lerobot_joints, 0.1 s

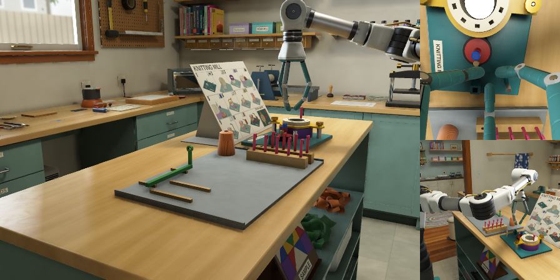R joints 102 71 -80 84 -90 107 52, 526 -454 132, -2 -1 -100, -77 63 0, 18, tips 0 -15 200, 13 7 199, -13 7 200. Torso joints 277. Camera 278 780 311, 39 -89 -23, -92 -40 -1
{"j1.pos": 102.5, "j2.pos": 71.0, "j3.pos": -80.4, "j4.pos": 84.1, "j5.pos": -90.3, "j6.pos": 107.1, "j7.pos": 52.4, "grip.pos": 10, "thumb_x.pos": 0.0, "thumb_y.pos": -15.5, "thumb_z.pos": 199.9, "index_x.pos": 12.9, "index_y.pos": 7.5, "index_z.pos": 199.4, "middle_x.pos": -13.3, "middle_y.pos": 7.2, "middle_z.pos": 199.6, "t1.pos": 277.5}

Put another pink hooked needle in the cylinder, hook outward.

{"j1.pos": 101.1, "j2.pos": 65.9, "j3.pos": -79.2, "j4.pos": 90.3, "j5.pos": -87.9, "j6.pos": 106.2, "j7.pos": 61.2, "grip.pos": 10, "thumb_x.pos": 0.0, "thumb_y.pos": -15.4, "thumb_z.pos": 199.9, "index_x.pos": 12.2, "index_y.pos": 6.9, "index_z.pos": 199.3, "middle_x.pos": -12.6, "middle_y.pos": 6.7, "middle_z.pos": 199.6, "t1.pos": 277.5}
